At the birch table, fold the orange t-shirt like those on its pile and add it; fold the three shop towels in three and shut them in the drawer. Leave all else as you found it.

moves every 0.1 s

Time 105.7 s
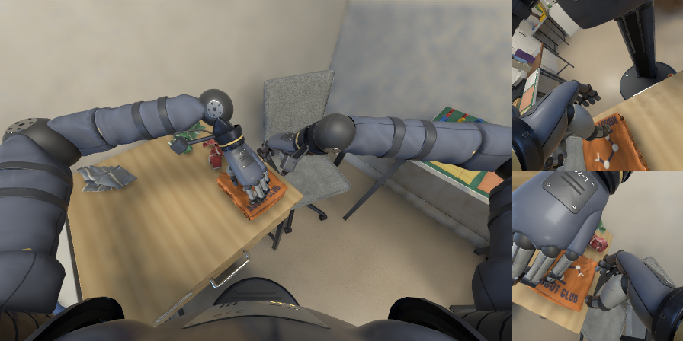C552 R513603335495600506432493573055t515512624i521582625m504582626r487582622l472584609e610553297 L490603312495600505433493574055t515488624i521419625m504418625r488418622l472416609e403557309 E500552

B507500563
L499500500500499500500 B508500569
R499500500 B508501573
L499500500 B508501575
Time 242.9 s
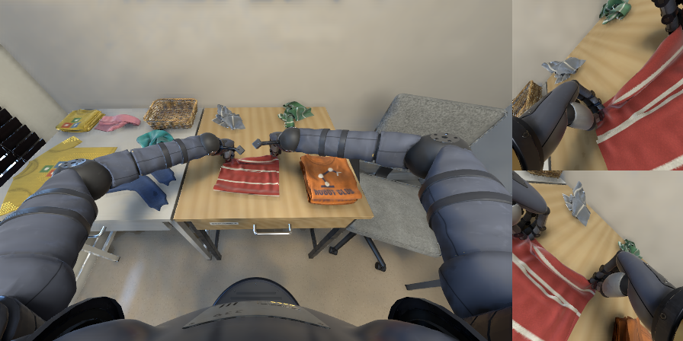C552 R517636379498599510486490599000t513542625i522550626m503552626r488547621l472549610e589567310 L470649382501600504477504403000t515458623i522445625m504445625r487449622l472447610e405580305 E500552

Lt501489496
Lm500503499
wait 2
L500499499500500500500r500501500l500501500
L500497498
L500493498t501488496m500503499
L500489498i499509497
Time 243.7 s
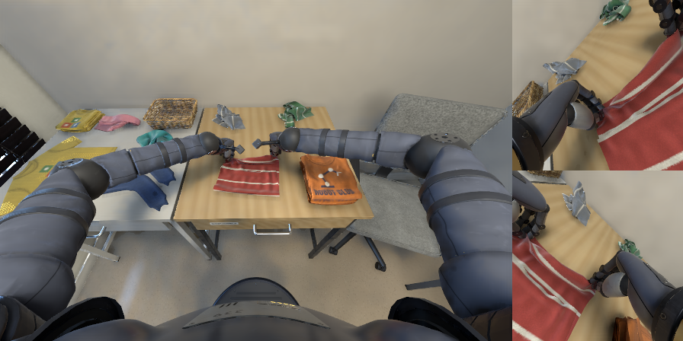C552 R517636379498599510486490599000t513542625i522550626m503552626r488547621l472549610e589567310 L470647381501600504477504403000t515458623i522445625m504445625r487450622l472448610e405579304 E500552

L500487497501500500500i499510497m500503499
L499487496m500504498
L498488496501500500500t502488495r500501500l500501500
L498488496i499510496
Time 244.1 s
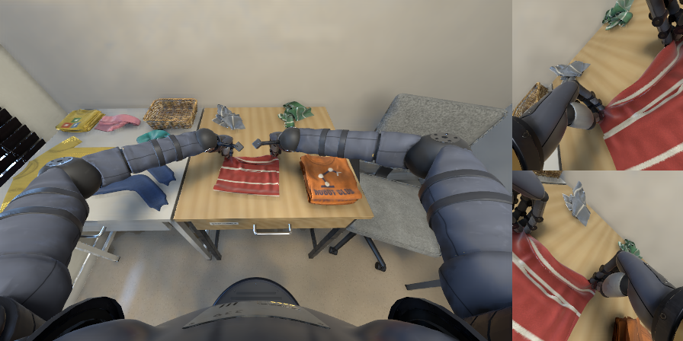C552 R517636379498599510486490599000t513542625i522550626m503552626r488547621l472549610e589567310 L469641380501600505477506403000t515458623i522446626m504446624r487451622l472449610e402577304 E500552

L499490497m500504499
L498493498501500499500
hold
L500500499t501487495r500501500
